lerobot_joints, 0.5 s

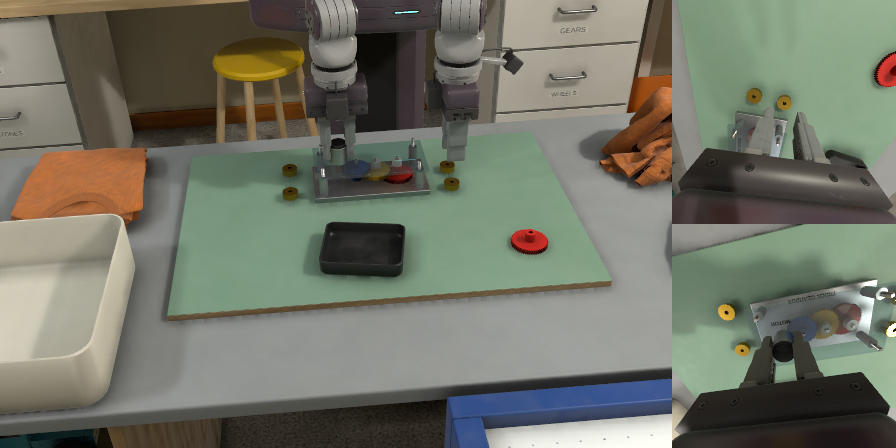R joints -23 28 34 96 0 23 16, 399 -47 843, 0 0 -100, -11 99 0, 27. L joints -8 25 35 98 0 22 -75, 414 138 851, 0 0 -100, 99 11 0, 28. Torso joints 695. Base. Camera 1485 22 1493, -80 -6 -59, -4 100 -5
{"right_j1.pos": -22.7, "right_j2.pos": 27.9, "right_j3.pos": 33.9, "right_j4.pos": 95.6, "right_j5.pos": 0.1, "right_j6.pos": 22.8, "right_j7.pos": 16.4, "right_grip.pos": 28, "left_j1.pos": -8.3, "left_j2.pos": 24.9, "left_j3.pos": 34.7, "left_j4.pos": 98.0, "left_j5.pos": 0.2, "left_j6.pos": 22.5, "left_j7.pos": -75.4, "left_grip.pos": 30, "t1.pos": 694.9, "forward.pos": 0.0, "left.pos": 0.0, "turn_left.pos": 0.0}

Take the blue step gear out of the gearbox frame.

{"right_j1.pos": -21.7, "right_j2.pos": 23.2, "right_j3.pos": 32.3, "right_j4.pos": 98.1, "right_j5.pos": 0.1, "right_j6.pos": 26.4, "right_j7.pos": 15.5, "right_grip.pos": 19, "left_j1.pos": -8.3, "left_j2.pos": 24.8, "left_j3.pos": 34.7, "left_j4.pos": 98.1, "left_j5.pos": 0.2, "left_j6.pos": 22.5, "left_j7.pos": -75.3, "left_grip.pos": 30, "t1.pos": 695.0, "forward.pos": -0.1, "left.pos": 0.1, "turn_left.pos": 0.0}
